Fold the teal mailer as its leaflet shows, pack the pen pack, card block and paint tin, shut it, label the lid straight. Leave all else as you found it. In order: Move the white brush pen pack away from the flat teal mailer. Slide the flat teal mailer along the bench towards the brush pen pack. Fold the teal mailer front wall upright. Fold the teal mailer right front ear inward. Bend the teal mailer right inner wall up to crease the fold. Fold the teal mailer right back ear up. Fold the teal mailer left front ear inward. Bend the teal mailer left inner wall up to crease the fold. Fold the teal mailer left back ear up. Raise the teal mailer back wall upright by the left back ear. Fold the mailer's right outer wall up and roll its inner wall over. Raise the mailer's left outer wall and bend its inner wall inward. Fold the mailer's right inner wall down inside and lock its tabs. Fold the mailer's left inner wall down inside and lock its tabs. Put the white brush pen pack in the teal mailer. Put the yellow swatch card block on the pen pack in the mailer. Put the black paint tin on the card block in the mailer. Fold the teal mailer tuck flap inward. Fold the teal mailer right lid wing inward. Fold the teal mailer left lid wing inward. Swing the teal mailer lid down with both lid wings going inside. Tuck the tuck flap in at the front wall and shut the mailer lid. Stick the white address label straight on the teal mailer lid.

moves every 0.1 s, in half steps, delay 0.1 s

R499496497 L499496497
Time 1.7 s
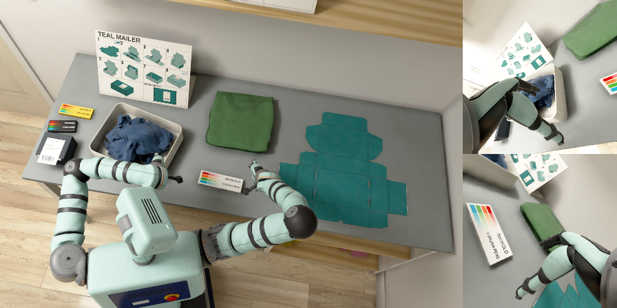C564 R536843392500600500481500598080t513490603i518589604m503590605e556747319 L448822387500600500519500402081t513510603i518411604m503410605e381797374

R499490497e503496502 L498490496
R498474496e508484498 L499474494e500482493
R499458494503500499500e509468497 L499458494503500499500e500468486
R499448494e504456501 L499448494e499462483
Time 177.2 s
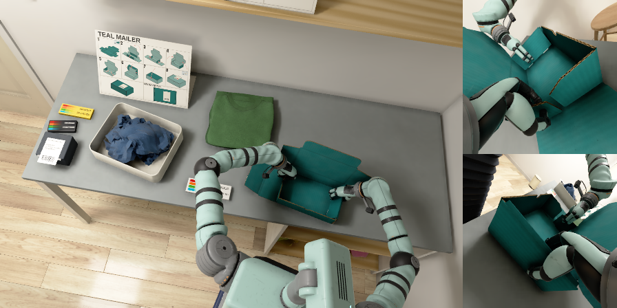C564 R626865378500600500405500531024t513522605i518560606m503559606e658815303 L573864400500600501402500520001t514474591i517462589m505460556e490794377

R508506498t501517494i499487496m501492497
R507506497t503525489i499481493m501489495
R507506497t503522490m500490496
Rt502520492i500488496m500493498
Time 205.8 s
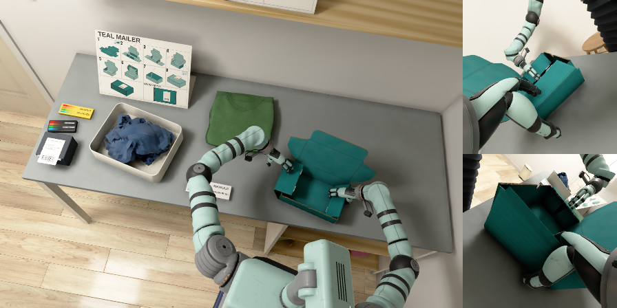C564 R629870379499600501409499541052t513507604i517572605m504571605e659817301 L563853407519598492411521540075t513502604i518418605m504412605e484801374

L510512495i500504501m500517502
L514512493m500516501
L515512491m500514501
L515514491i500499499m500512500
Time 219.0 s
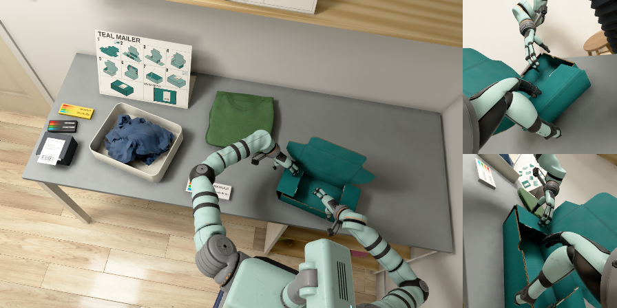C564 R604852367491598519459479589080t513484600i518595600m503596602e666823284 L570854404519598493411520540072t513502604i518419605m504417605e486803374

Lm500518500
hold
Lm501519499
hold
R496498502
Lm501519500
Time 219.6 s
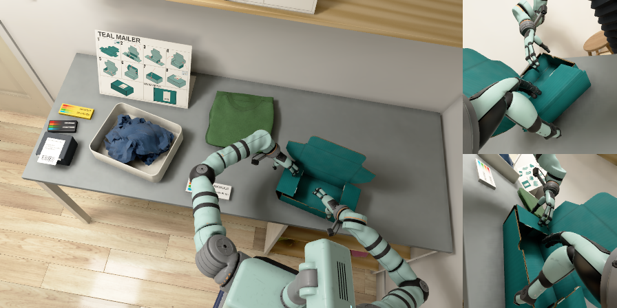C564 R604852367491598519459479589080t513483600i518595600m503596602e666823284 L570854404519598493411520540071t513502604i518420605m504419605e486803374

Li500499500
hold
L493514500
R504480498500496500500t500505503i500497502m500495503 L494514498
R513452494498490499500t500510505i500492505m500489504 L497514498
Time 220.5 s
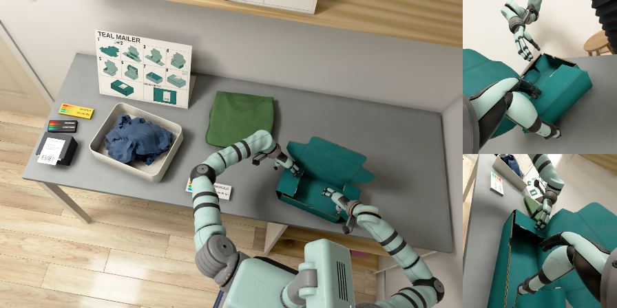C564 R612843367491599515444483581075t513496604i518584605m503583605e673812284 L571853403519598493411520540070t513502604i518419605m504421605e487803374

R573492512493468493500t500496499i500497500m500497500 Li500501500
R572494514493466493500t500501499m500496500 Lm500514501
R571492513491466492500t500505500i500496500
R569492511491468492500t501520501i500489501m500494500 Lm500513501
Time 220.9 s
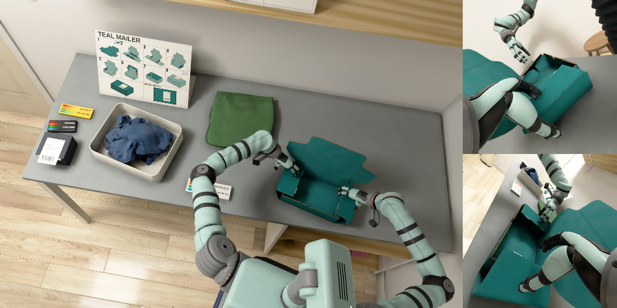C564 R629841369494600507424491564071t513497605i518580605m503581605e676803284 L571853403519598493411520540069t513502604i518420605m503422605e487803374

R569496511493468493500t500499500i500501500m500499500
R569502511494466491500m500501500 Lm500512501
R553516511494472491500
R523540508496486495500 Lm501511501
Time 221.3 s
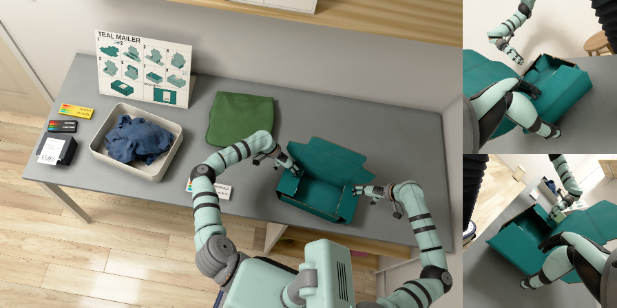C564 R645842371498600501410498544067t513500605i518579606m503580605e674801290 L571853403519598493411520540069t513502604i518420605m503421605e487803374

R497546508498494499500
R482532510502498504500 Lm500511501
R473518511505500510500 Lm500510501
R468512513506502513500
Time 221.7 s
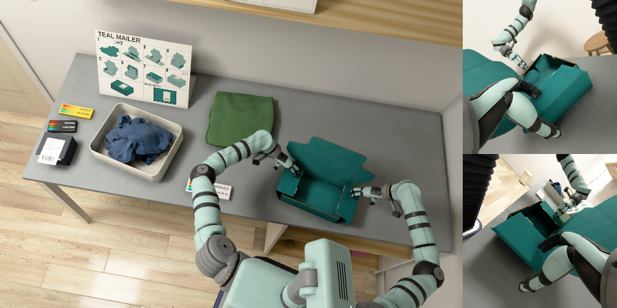C564 R644850373496600501408496539070t513498605i518581606m503581605e671805294 L571853403519598493411520540070t513502604i518420605m504421605e487803374

R467508514507502512500
R467510514505500510500 Lm500509501
R470510514505500510500
R471510512503500509500
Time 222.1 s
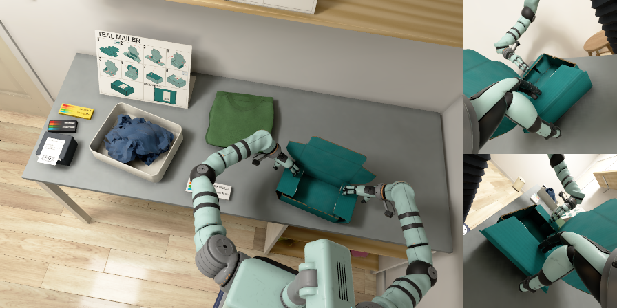C564 R637852376487599506409485539069t513498605i518581605m503579605e668809295 L571853403519598493411520540070t513502604i518420605m503421605e487803374

R477512509501500506500 Lm501508501
R487510506m500505501
Rm500506501 Lm501507501
Rm500507501
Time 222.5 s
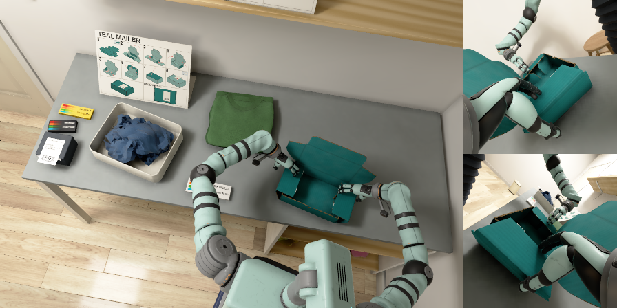C564 R634853378482598508410480539068t513498605i518581605m504577604e666812296 L571853403519598493411520540070t513502604i518420605m503421605e487803374

R496506499498500499500m500508502
Rm500508502 Lm500507502
hold
R499502502501500506500 Lm500506502
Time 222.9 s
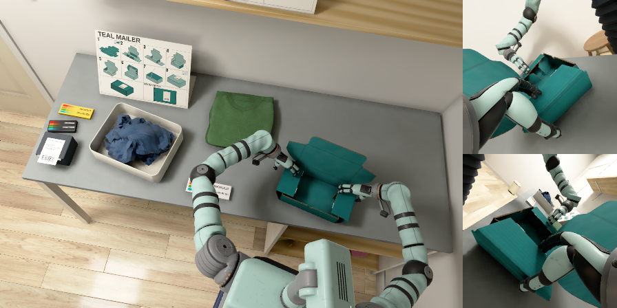C564 R634853378482598508410480539071t513498605i518581605m504581606e666812296 L570854403519598493411520540070t513502604i518420605m503420605e487803374

R501498503507500519500
R499492504510500521500
R493496503507500514500m500497499
R488500504503500507500t500501500m500496499
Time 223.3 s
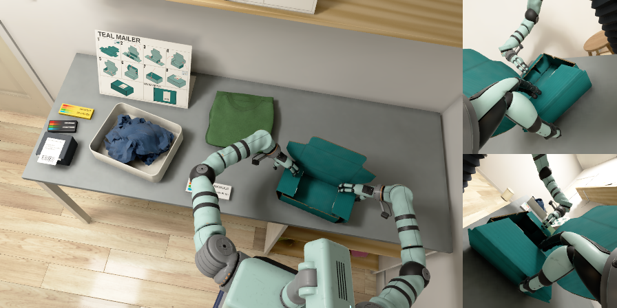C564 R633853379470594513413467537073t513497605i518581605m504585606e665815295 L570854403519598493411520540071t513502604i518420605m504419605e487803374

R481500507
R476500511498500496500
R473500511497500491500t500502500m500499500
R478500507497500491500
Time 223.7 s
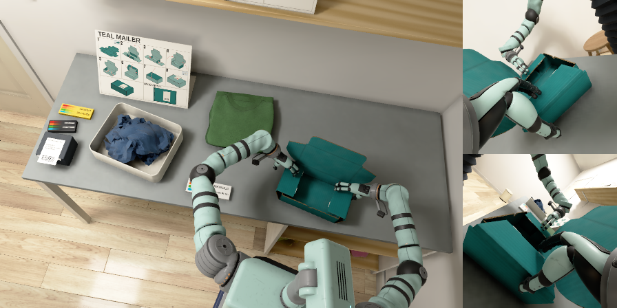C564 R629853380470595513413468538072t513497604i518581605m504582605e663816296 L570854403519598493411520540071t513502604i518420605m504419605e487803374

hold
Lm500507501
hold
Rt500502501
Lm500506501
Rt500503501
Rt500503500
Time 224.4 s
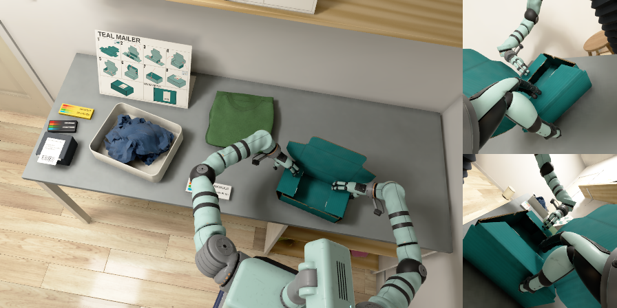C564 R627853381473596512412471538071t512497605i518581605m504581605e663815297 L570854403519598493411520540071t513502604i518420605m504419605e487803374

hold
hold
hold
R497500501
Ri500498500m500497500 Li500499500m500506502
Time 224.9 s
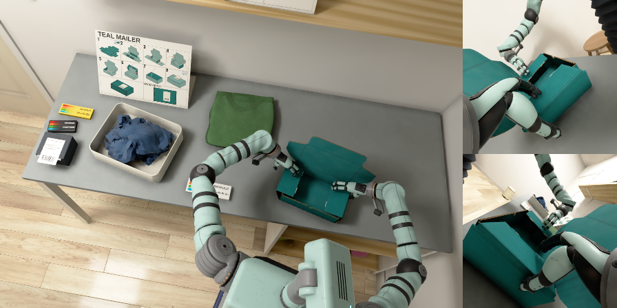C564 R627853381473596512412471538070t512498604i518581605m504581605e663815297 L570854403519598493411520540071t513502604i518419605m504419605e487803374

R500500500t500501500i500492500m500492500
R501500498498500499500i500489500m500488500
R501500498497500493500i500489500m500488500
R501502498496500488500i500489500m500488500 Li500501500
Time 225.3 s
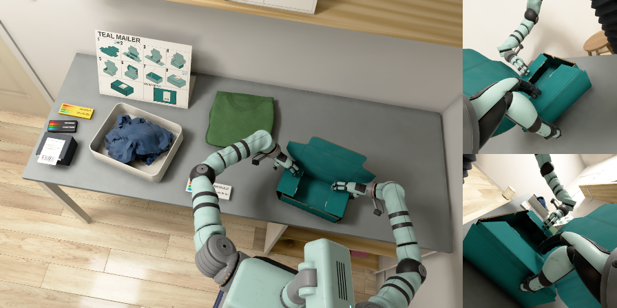C564 R627854381474596511412471538063t512498604i518573606m504574605e663815297 L570854403519598493411520540071t513502604i518418605m503419605e487803374

R500510500491500480500t500501500i500488500m500488500
R500518500487500472500i500488500m500488500
R503522499486500470500i500487500m500487500
R509530497489500473500t500502501i500492500m500492500
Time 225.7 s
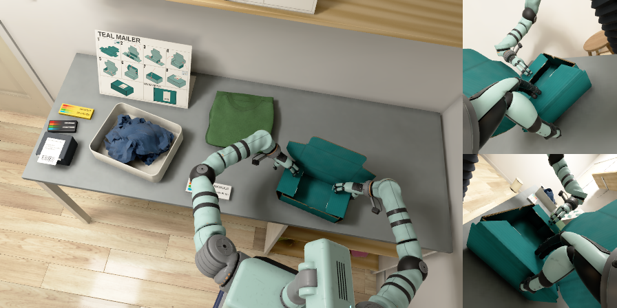C564 R628856381488599505409487539049t512499604i518560606m504562606e663812300 L570854403519598493411520540071t513502604i518419605m503419605e487803374

R516538494491500485500t500509501i500495498m500498499
R523546491
R527552489t501509500i500493498m500496499 Lm502509501
R508502503499500502500 L508500503499500502500m503510501
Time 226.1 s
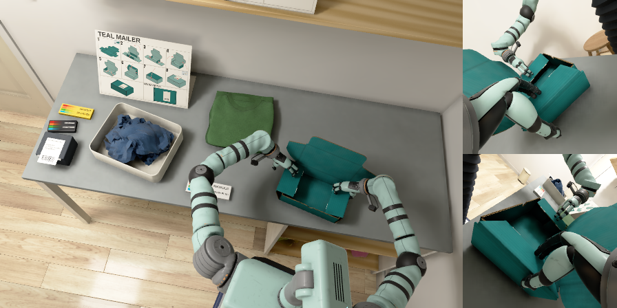C564 R628857381497600502408497539044t512504605i518560605m504562605e662810302 L569854403519598493411520540072t513502604i518419605m502417606e487803374

R505502503
R503506502499500497500t500504500m500493499 L503502502
Lm500507500
Lm499506500
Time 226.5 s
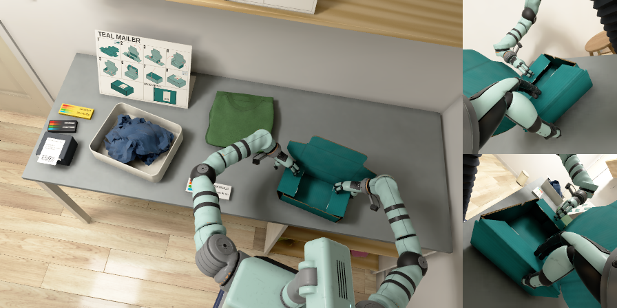C564 R629857381495600502408495539040t513506605i518557606m504560606e662810302 L571853404520598492411521540070t513502604i518419605m505420606e487803374

hold
hold
R506500494501500503500t500504500i500497499m500499499
R511498490505498508500t500502500i500505500m500505500 Lm499506500
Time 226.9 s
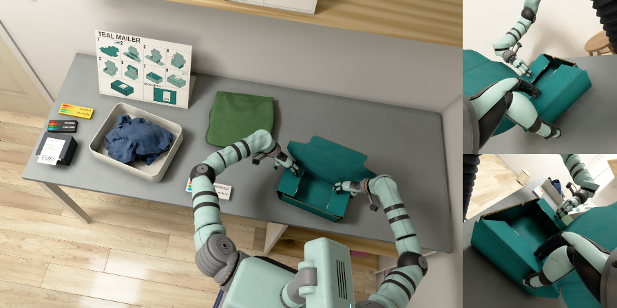C564 R629857381496600502408496540040t513505605i518557606m504559605e662810302 L571853404519598492411521540070t513502604i518419605m504420606e487803374

R510496492507498514500t500500499i500514500m500511500
R502492497507500522500t500498500i500514500m500511500
R494492501505500518500t500498500i500513499m500510500
R489496502503500507500t500499500i500506499 Lm500505500
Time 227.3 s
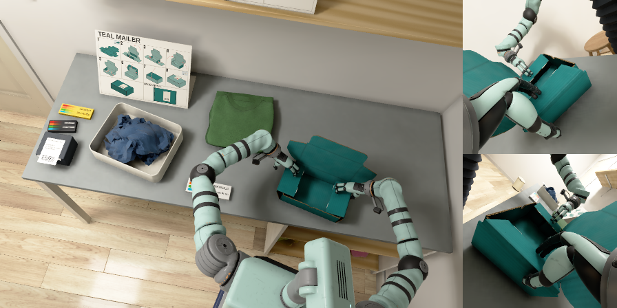C564 R630856381485599506409484538050t513506604i518569606m503569605e663813299 L571853404519598492411521540070t513502604i518419605m504420605e487803374

R489496502502500501500i500502500
Ri500499500
Rt500502500 Lm500504500
Lm500503500
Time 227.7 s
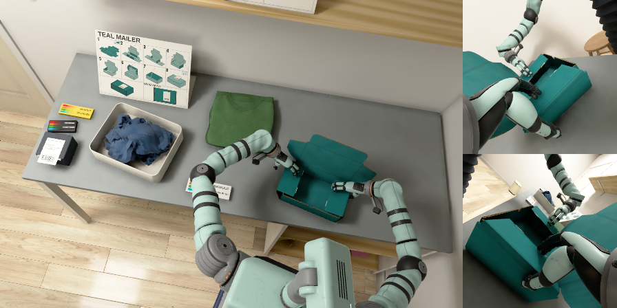C564 R628855381482598508410480538058t512503604i518574605m503574605e663814299 L571853404519598492411521540070t513502604i518419605m504421605e487803374

Rt500503500m500499500
hold
Lm499502501
Rt501503500
hold
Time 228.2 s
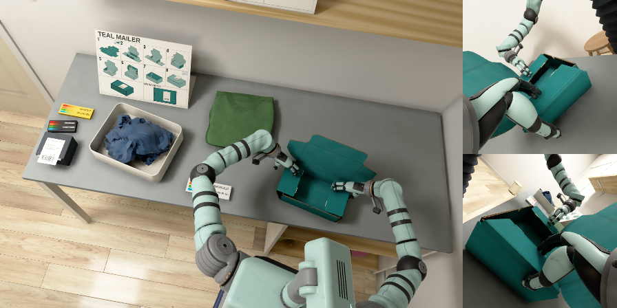C564 R628855381482598508410480538057t512504604i518573605m503574605e663814299 L571853404519598492411521540070t513502604i518419605m504420605e487803374

R497496498t501503500
Rt500503500 Lm500502501
R498498499
Lm500501501
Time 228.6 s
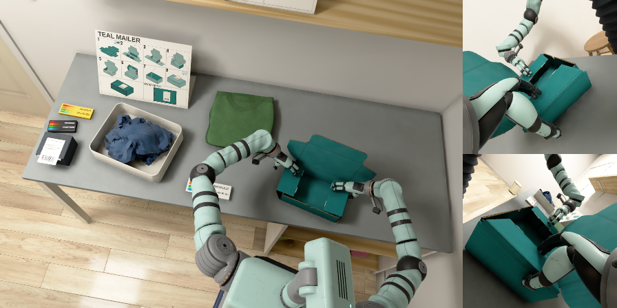C564 R628855381482598508410480538056t513505604i518573605m503574605e663814299 L570853404519598492411521540070t513502604i518419605m503420605e487803374

hold
Ri500496500m500497500
R498498499499500497500t500501500i500490500m500491500 Lm499501501
R498500499499500494500i500487500m500488500
R501506498494500487500i500488500m500488500
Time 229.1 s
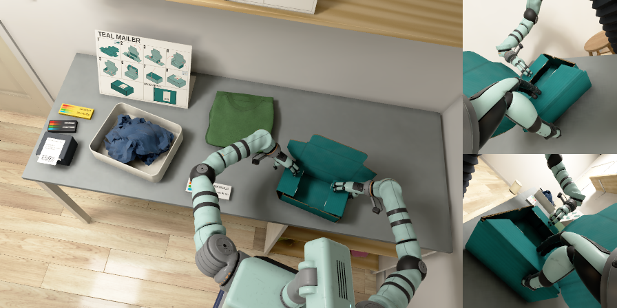C564 R628855381483598507409482538050t513505604i518567605m503569606e663814299 L570853404519598492411521540070t513502604i518419605m504420605e487803374

R504514498490500479500i500488500m500487499 Lm499500500
R505518496490500479500i500488500m500487499
R506518494492500483500t500503500i500497500m500497499
R510518492496500488500t500509500i500499499
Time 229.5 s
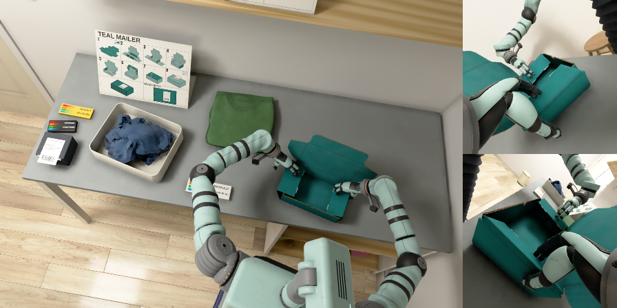C564 R629859381497600501408496539037t513505604i518554606m503556606e662811302 L570854404519598492411521540072t513502604i518419605m503417605e487803374

R512514493t500512500i500498499m500500499
R512512493499500497500i500496499m500498500 Lm500504501
R510510492t500506500i500494499m500496500
R508506495t500505500i500494499m500495500
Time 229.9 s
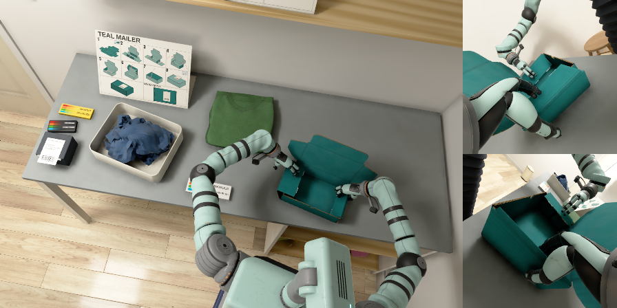C564 R631862380501600500408501539026t513516604i518554605m503555605e662812301 L570854404519598492411521540072t513502604i518419605m503417605e487803374

R505504496t500505499i500493499m500495499 Lm500504501
R502502497t500507499i499493499m500495499 L499502497m501505500
Rt500507498i499492498m500495499
Rt500507498i499493498m500496499
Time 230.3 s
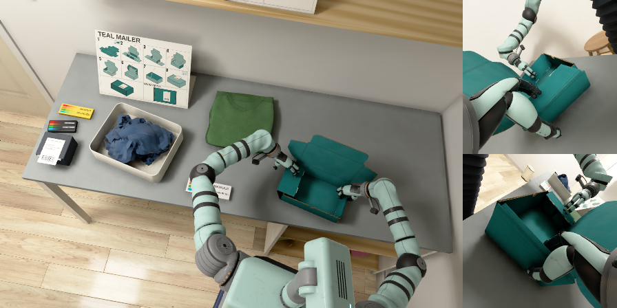C564 R632863379501600500408501539013t513523604i518548605m503549604e662812301 L570854404519598492411521540072t513502604i518419605m503418605e487803374

Rt501507499i500493498m500496500 Lm501505501
Rt501506499i500493498m500496500
Rt501507498i500492497m500496499 Lm501506501
Rt501509498i499490497m500495499
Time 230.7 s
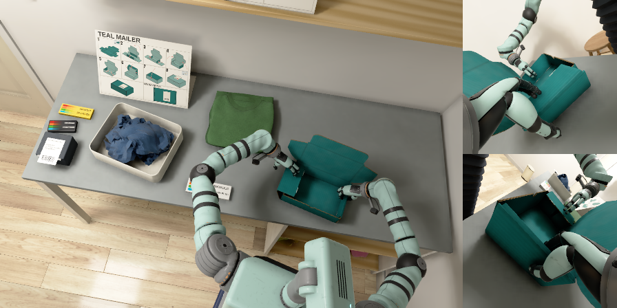C564 R632864379501600500408501539006t513527603i518545604m503545604e662812301 L570854404519598492411521540071t513502604i518419605m503418605e487803374

Rt501511497i499489496m501494498
R502498497501502503500t501512497i499489496
R508500495t501514495i499487495m501493497
R508506495502500504500t501515495i499486495 Lm501507500
R508512495505500508500t501512496i501488495
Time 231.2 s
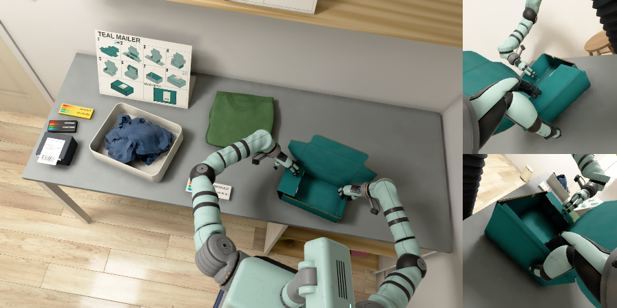C564 R633863379500600500408500539004t513528603i516544605m504545605e662812300 L570854404519598492411521540071t513502604i518419605m504418605e487803374

R506518494503500509500t501509498i502490496m500494498 Lm500507500
R506524494502500508500t501506499i500492497m499495499
R506528494501500506500t500504499i499493498m499496499
R506526494502500504500t501502499i500494498m500497498
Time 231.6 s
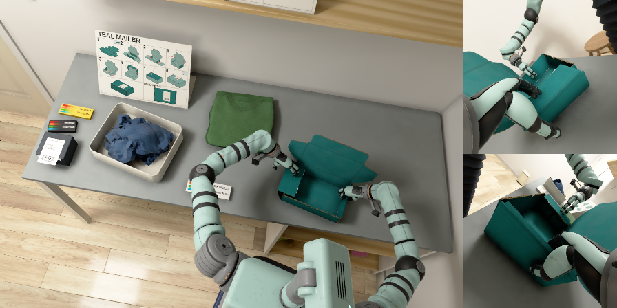C564 R633865379493600503408493539004t513527603i517544605m504545605e662815299 L570853403519598492411521540071t513502604i518419605m503419605e487803374

R505520496501500503500t501500500i500495498m500497498
R505516496t500499500
R505512496 Lm500507501
Rt500503500i499494498
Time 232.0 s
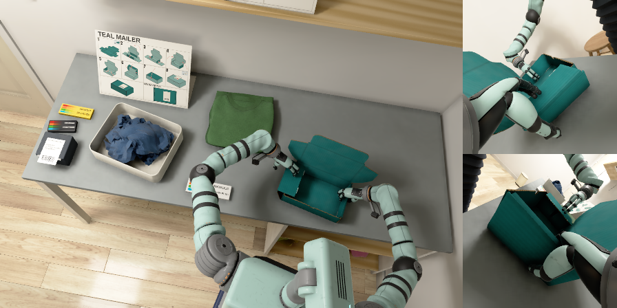C564 R633869379491600504408490539006t513526603i518545606m503545605e661817299 L570854404519598492411521540071t513502604i518419605m504418605e487803374

Rt500505499m501496499
Ri499493498
Rt500503499i500494498
R505504496503500507500t499501500
R508504495506500516500t499500500i500495498m500497499
